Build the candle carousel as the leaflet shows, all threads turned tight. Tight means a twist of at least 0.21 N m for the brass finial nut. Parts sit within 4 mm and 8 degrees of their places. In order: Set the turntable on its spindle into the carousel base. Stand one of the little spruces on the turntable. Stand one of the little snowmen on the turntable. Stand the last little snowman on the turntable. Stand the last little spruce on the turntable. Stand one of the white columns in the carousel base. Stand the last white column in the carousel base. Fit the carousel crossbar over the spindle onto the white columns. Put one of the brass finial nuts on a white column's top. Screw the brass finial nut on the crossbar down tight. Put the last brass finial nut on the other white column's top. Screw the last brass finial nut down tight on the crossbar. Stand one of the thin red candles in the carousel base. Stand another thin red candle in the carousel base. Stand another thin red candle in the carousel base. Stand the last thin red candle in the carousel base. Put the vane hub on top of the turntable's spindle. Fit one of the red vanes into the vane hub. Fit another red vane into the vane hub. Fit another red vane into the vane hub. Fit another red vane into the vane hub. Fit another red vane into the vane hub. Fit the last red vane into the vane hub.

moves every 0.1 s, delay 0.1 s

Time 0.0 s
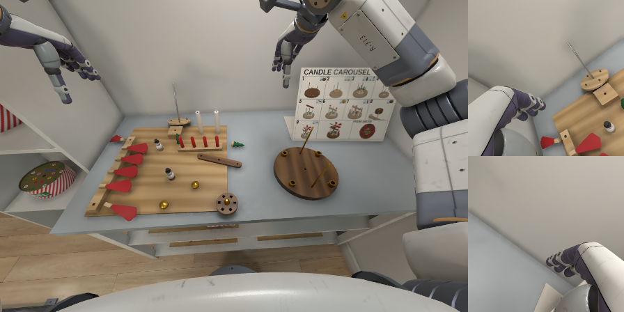C550 R535551374500600500493500600096t515488623i521606624m504606625r487607622l472604602e598544312 L407545343500600500506500400096t515512623i521394624m504394625r487393622l472396602e366545267 E496549

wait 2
Ri501500500r500489501l500498501
Ri502500500m501500500r500458494l502476507
Rm502500500r502436467l506446496
Rm502500500r503448447l507438468
Ri501500500r502475456l504461454
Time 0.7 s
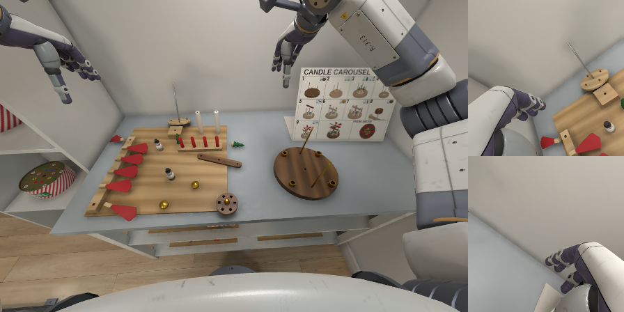C550 R535551373500600500494500600096t515488623i523605624m505606625r488564615l474579609e598544312 L407545343500600500506500400096t515512623i521394624m504394625r487393622l472396602e366545267 E496549

Rl502488462
hold
Rt500501500i500499500m500499500r500501495l501500494
R500499500t500512501i500485501m500488500l500500498
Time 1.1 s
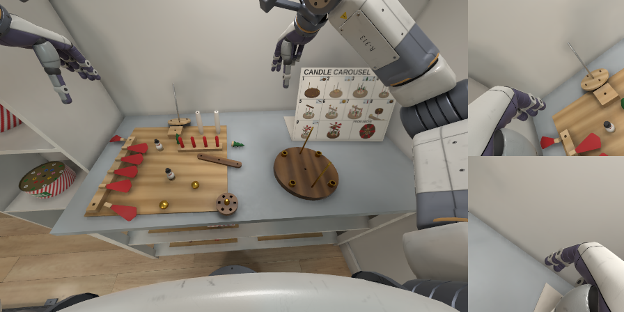C550 R535551374500600500494500600096t515488623i524605624m506606625r490539571l479539562e598544312 L407545343500600500506500400096t515512623i521394624m504394625r487393622l472396602e366545267 E496549

R500497500i500485501
R500497500t500515501i500487500m500488500
R500498500t500513500i500489500m500488500
Rt500513500i500488500m500488500
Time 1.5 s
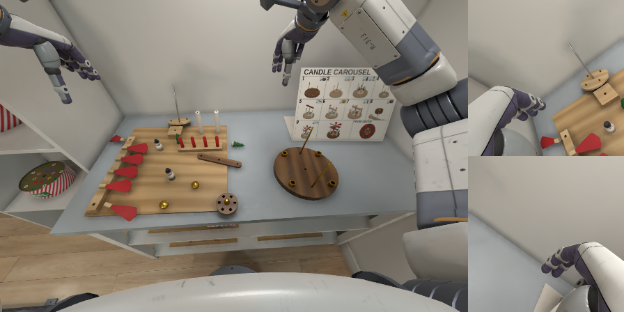C550 R535550374500600500494500600077t515500624i524590625m506594625r490540567l478539560e598544312 L407545343500600500506500400096t515512623i521394624m504394625r487393622l472396602e366545267 E496549

Rt500513500i500488500m500488500
Rt500512500i500488500m500488500
Rt500510500i500489500m500488500
R500496500t500509500i500495500m500489500e500496500 L500496500e500496500
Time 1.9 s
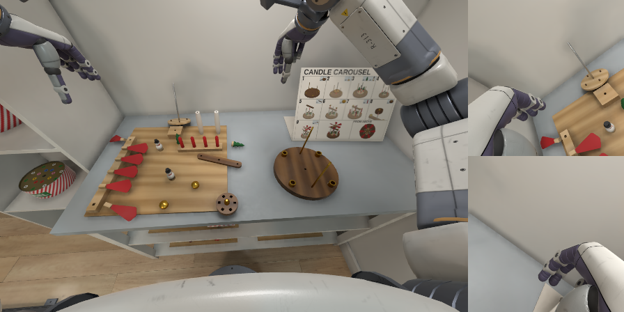C550 R535550374500600500494500600047t515516624i524576625m506580625r490540567l478539560e598544312 L407545343500600500506500400096t515512623i521394624m504394625r487393622l472396602e366545267 E496549

R500489500t500502500i500496500m500495500e500489500 L500488500e500488500
R500480500t500503500m500496500e500481500 L500480500e500481500
R500474499e499476500 L500475499e501477502
R500473499t501511498i499494499m500494498r500500498l501500498e499475500 L500473500e501477502
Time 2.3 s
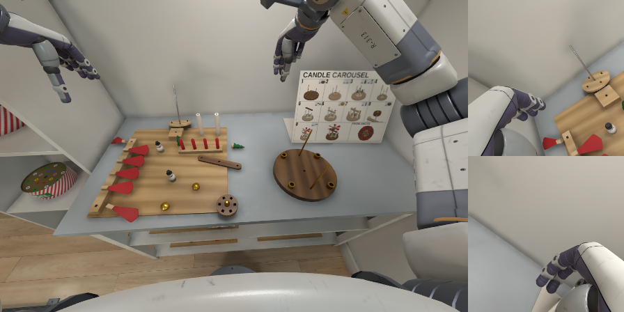C550 R535549374500600500494500600032t515523624i524569625m506570625r490540567l478539560e598543312 L407544343500600500506500400096t515512623i521394624m504394625r487393622l472396602e366545267 E496549

R500476500t500502500i500498500m500498500r500500499l501500500e499477500 L500476500e501478502
R500481501i500501500m500501500e500481500 L500481500e500480500
R500481501l500500501e500481500 L500481500e500480500
R500481500e500481500 L500481500e500480500
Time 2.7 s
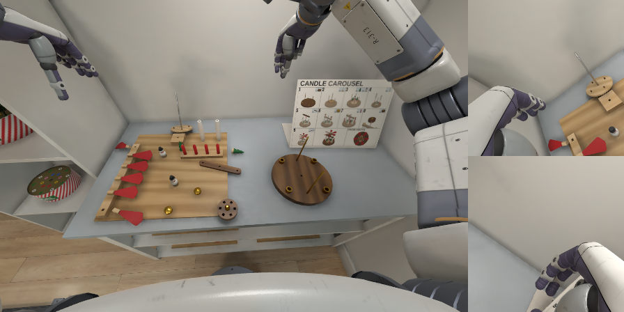C550 R535548374500600500494500600025t515527624i523567625m506567625r490540566l479539559e597541312 L407543343500600500506500400096t515512623i521394624m504394625r487393622l472396602e366543267 E496549

R500480500e500480500 L500481500e500481500
R500481500e500481500 L500482500e500481500
R500484500e501482500 L500484500e499482499
R500491500e502487500 L500490500e499485497
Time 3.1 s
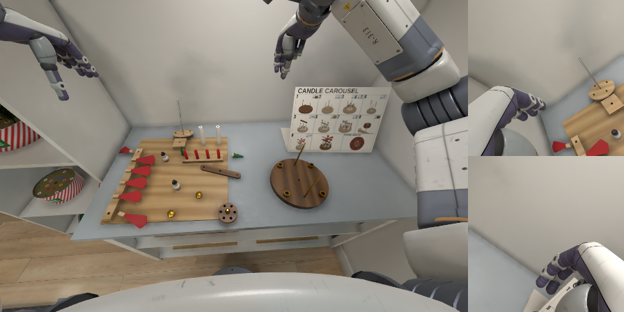C550 R535548374500600500494500600028t515526624i523568625m506568625r490540566l479539560e597542312 L407543343500600500506500400096t515512623i521394624m504394625r487393622l472396602e366544268 E496549

R500497500
hold
hold
hold
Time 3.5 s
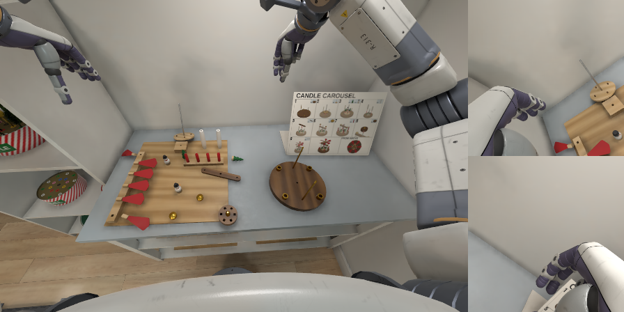C550 R535550374500600500493500600028t515526624i523568625m506568625r490540566l479539560e598544312 L407545343500600500506500400096t515512623i521394624m504394625r487393622l472396602e366545267 E496549

hold
hold
L501501500
L502502501500501500500
L503505501499502500500
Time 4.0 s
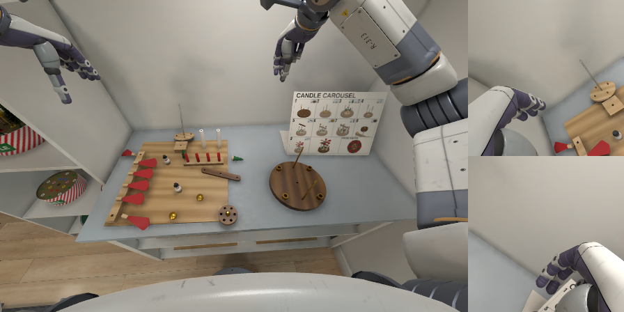C550 R535550374500600500494500600028t515526624i523568625m506568625r490540566l479539560e598544312 L407545343500600500506500400096t515512623i521394624m504394625r487393622l472396602e366545267 E496549

L504507500498502500500e501504503
L506509500498503499500e501509504
L507512500498504499500e501510504
L508515500497505499500e501511504
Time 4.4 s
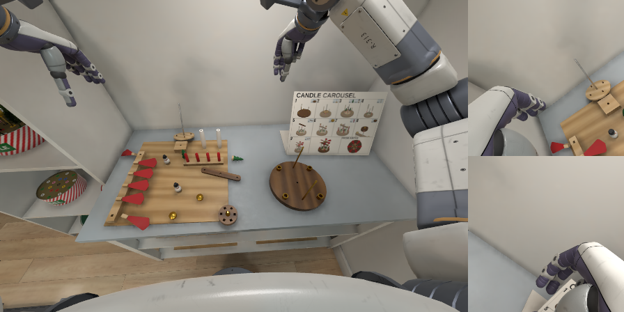C550 R535550374500600500494500600028t515526624i523568625m506568625r490540566l479539560e598543312 L409548343501600498502498400096t515512623i521394624m504394625r487393622l472396602e366548268 E496549

L509517500497506499500e502511505
L510518500497506499500e502513506
L512520499497507498500e503515504
L512523498496507498500e503517505
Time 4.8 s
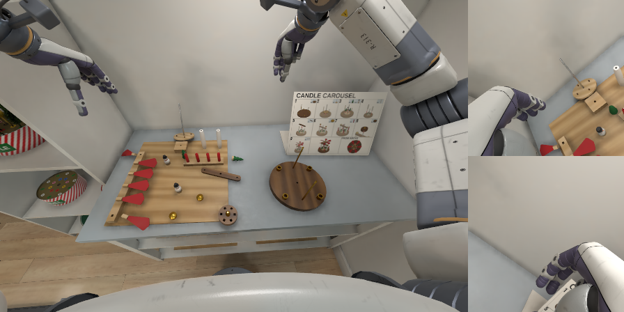C550 R535550374500600500494500600028t515526624i523568625m506568625r490540566l479539560e598544312 L412555343501600494495494400096t515512623i521394624m504394625r487393622l472396602e367552270 E496549

L513525497495508497500e503519504
L513526496495508497500e502521502
L513527495496508496500e503523501
L513530493496509496500e503526499
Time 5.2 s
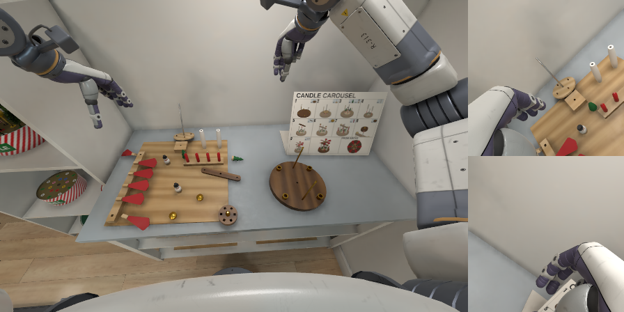C550 R535550374500600500494500600028t515526624i523568625m506568625r490540566l479539560e598543312 L418564342504599487484488402096t515512623i521394624m504394625r487393622l472396602e368560271 E496549

L513530491495509495500e505527500
L513531490495509495500e504528497
L512532488495508495500e505530495
L511532486495508494500e505530492
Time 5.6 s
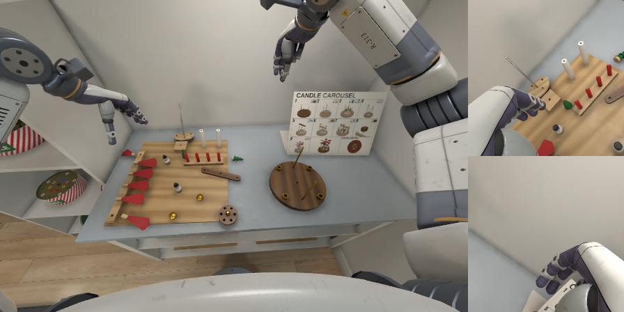C550 R535550374500600500494500600028t515526624i523568625m506568625r490540566l479539560e598543312 L423577338509598480471483406096t515512623i521394624m504394625r487393622l472396602e369571270 E496549

L511532485495507493500e505531489
L510532483495507493500e506532487
L508532481495506493500e506531483
L507532479495506492500e506531479
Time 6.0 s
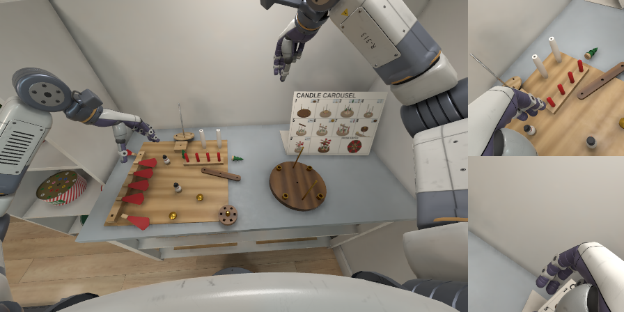C550 R535550374500600500494500600028t515526624i523568625m506568625r490540566l479539560e598543312 L428590331515595472459480411096t515512623i521394624m504394625r487393622l472396602e371583266 E496549

L505531478496505492500e506530476
L504530477496504492500e507529474
L503530475496504493500e507527472
L501529473495503493500e507525468
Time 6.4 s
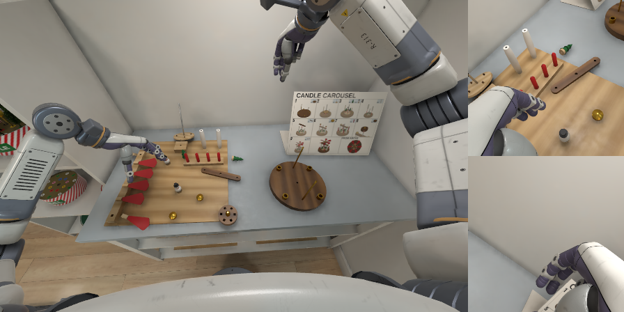C550 R535550374500600500494500600028t515526624i523568625m506568625r490540566l479539560e598544312 L431603322523591465451480415096t515512623i521394624m504394625r487393622l472396602e374596256 E496549

L499527472496502493500e508522466
L497526471496501493500e508520463
L496525469496500494500e508517462
L495524469496499495500e507513461
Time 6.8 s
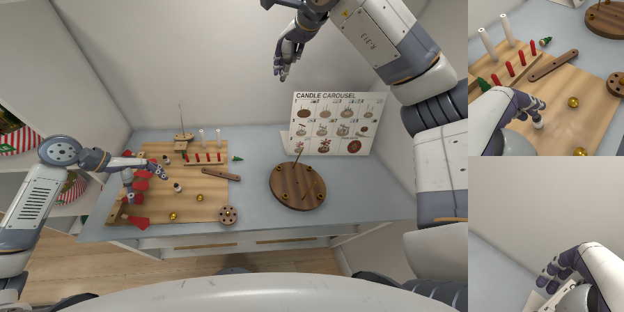C550 R535550374500600500494500600028t515526624i523568625m506568625r490540566l479539560e598544312 L431614310531586460446481418096t515512623i521394624m504394625r487393622l472396602e377606242 E496549

L494522469496499496500e507509461
L494520467496499496500e508506460
L493518467496498497500
L492517466496498498500
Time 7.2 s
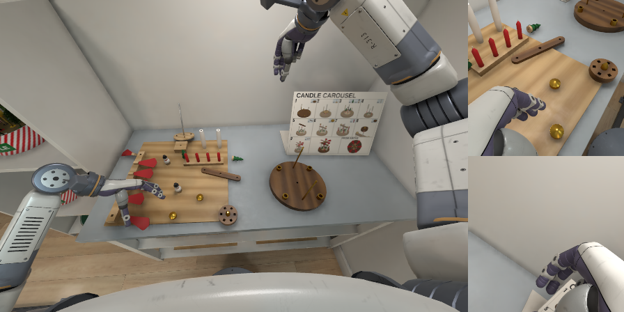C550 R535550374500600500494500600028t515526624i523568625m506568625r490540566l479539560e598544312 L429623297538581456446480418096t515512623i521394624m504394625r487393622l472396602e380610225 E496549

L490515467496498498500
L490513467496498499500e506493462
L491511468496498500500e505490464
L491509469496498500500e505488466
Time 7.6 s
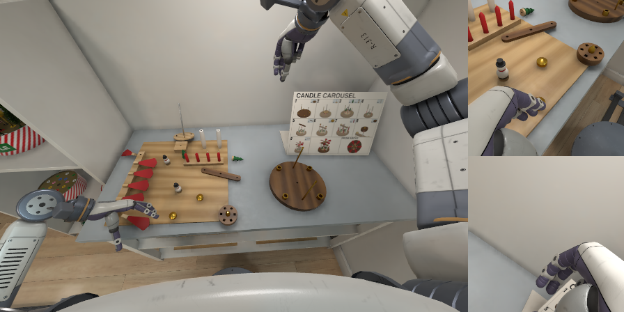C550 R535550374500600500494500600028t515526624i523568625m506568625r490540566l479539560e598544312 L425629283542578453448478417096t515512623i521394624m504394625r487393622l472396602e384610208 E496549

L490508470497498500500e506487467
L490506471497498501500e505486469
L491505472496498502500e505485472
L492503474496499502500e504485475
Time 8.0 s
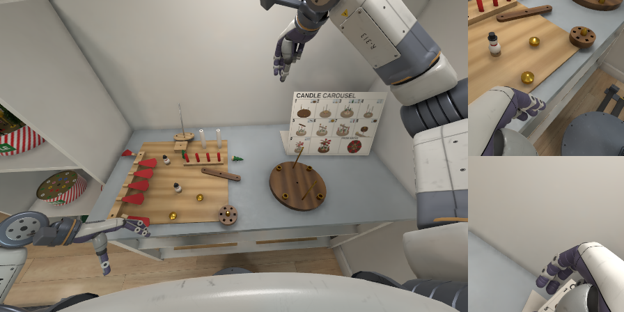C550 R535550374500600500494500600028t515526624i523568625m506568625r490540566l479539560e598543312 L421633268543575450452473417096t515512623i521394624m504394625r487393622l472396602e387603191 E496549

L492502476497499502500e504485478
L492501478497499502500e504485480
L493501480497499502500e504485482
L494500482498500502500e503486485
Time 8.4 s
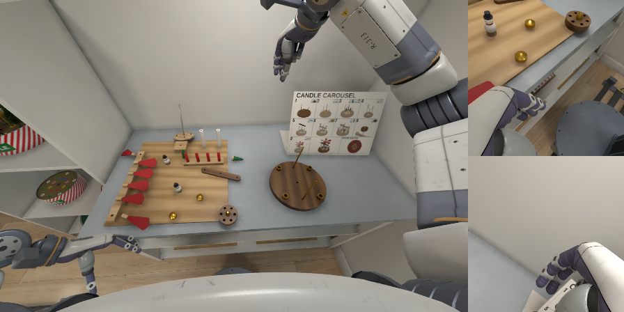C550 R535550374500600500494500600028t515526624i523568625m506568625r490540566l479539560e598544312 L418634259542574448454468417096t515512623i521394624m504394625r487393622l472396602e389598184 E496549

L495500484498500502500e502488487
L496500487498500501500e502490489
L496500490498499501500e502491492
L497499492e501492494
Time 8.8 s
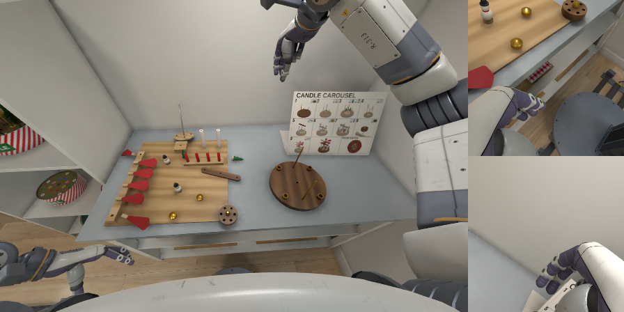C550 R535550374500600500494500600028t515526624i523568625m506568625r490540566l479539560e598544312 L416634253541574446455465418096t515512623i521394624m504394625r487393622l472396602e390593179 E496549

L498499494499500501500
hold
L500500499
hold
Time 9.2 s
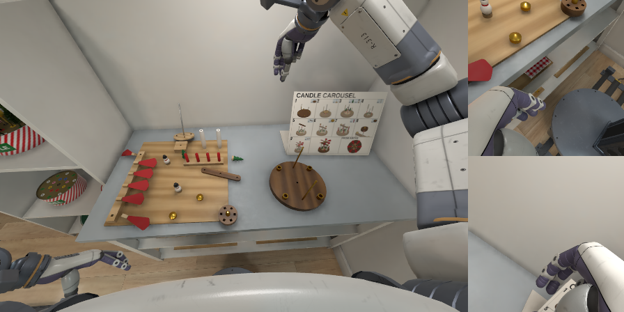C550 R535550374500600500494500600028t515526624i523568625m506568625r490540566l479539560e598543312 L415633250540574445456463418096t515512623i521394624m504394625r487393622l472396602e390591177 E496549

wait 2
B500504503
B500514512
B500527524
B501541536
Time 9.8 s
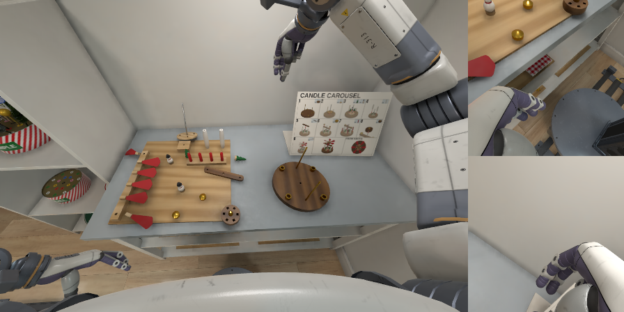C550 R534550374499600500494500600028t515526624i523568625m506568625r490540566l479539560e598543311 L414633250540574445456463418096t515512623i521394624m504394625r487393622l472396602e390591177 E496549

B502552546
B503558552
B506561554
B509561555
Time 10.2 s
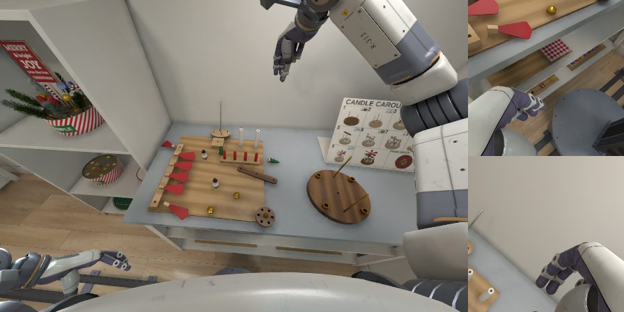C550 R535550373500600500493500600028t515526624i523568625m506568625r490540566l479539560e603543310 L415633250540574445456463418096t515512623i521394624m504394625r487393622l472396602e393591178 E496549

B510556552
B511549546
B511540538
B508528528
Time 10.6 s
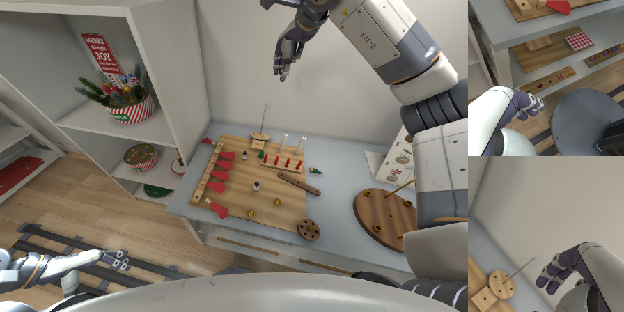C550 R535550373500600500494500600028t515526624i523568625m506568625r490540566l479539560e602543310 L415634250540573446456463418096t515512623i521394624m504394625r487393622l472396602e393591177 E496549

B505515516
hold
hold
hold
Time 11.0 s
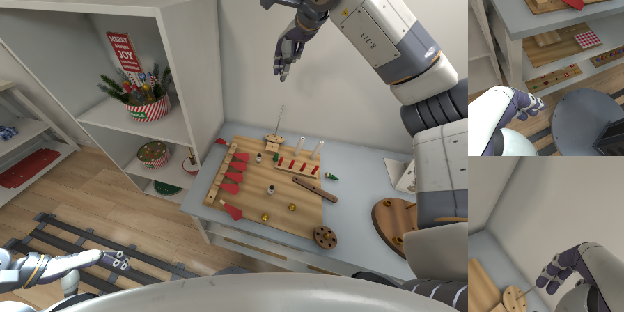C550 R535550374500600500494500600028t515526624i523568625m506568625r490540566l479539560e598543312 L415633250540573445456463418096t515512623i521394624m504394625r487393622l472396602e391591176 E496549

hold
hold
hold
hold
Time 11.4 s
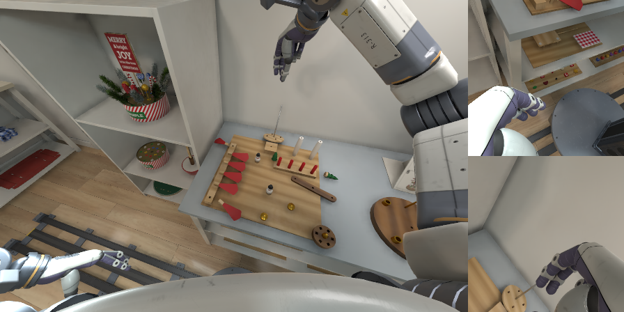C550 R535550374500600500494500600028t515526624i523568625m506568625r490540566l479539560e598543312 L415633250540574445456463418096t515512623i521394624m504394625r487393622l472396602e391591176 E496549

hold
R500502500 L500502500
R499507500e500507500 L500507500e500507500
R500515500e500515500 L500515500e500516500
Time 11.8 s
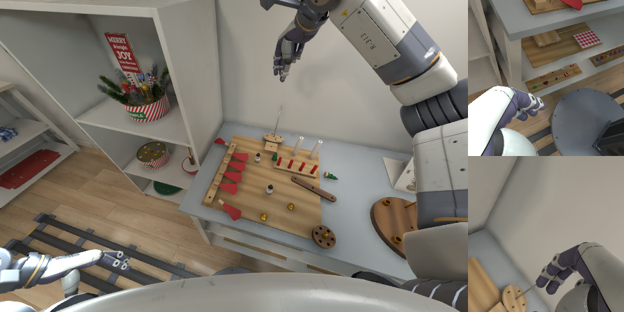C550 R534550374500600500493500600028t515526624i523568625m506568625r490540566l479539560e598543312 L415634250540574445456463418096t515512623i521394624m504394625r487393622l472396602e390591177 E496549

R501523500e500522500 L500522500e500522500
R501527500e501525500 L500527500e501524500
R500526500e501525500 L500527500e501523500
R499523500e500522500 L500524500e500522500
